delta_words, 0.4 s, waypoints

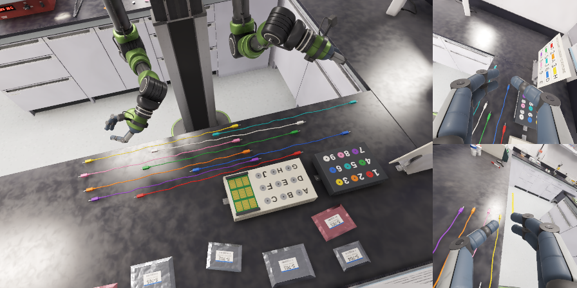R -432 711 490, -90 41 -14, -33 -43 84, 20, tips 0 -19 145, 12 18 147, -12 18 147. L 350 520 618, 77 57 30, 45 -15 -88, 20, tips 0 19 145, 12 -18 147, -12 -18 147. Base. Camera 920, -5 86 51, 100 6 0

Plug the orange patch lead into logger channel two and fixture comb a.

R down 105 away 1 open 1t500500500i500500500m500500500 L down 106 away 1 open 1t500499500i500499500m500499500
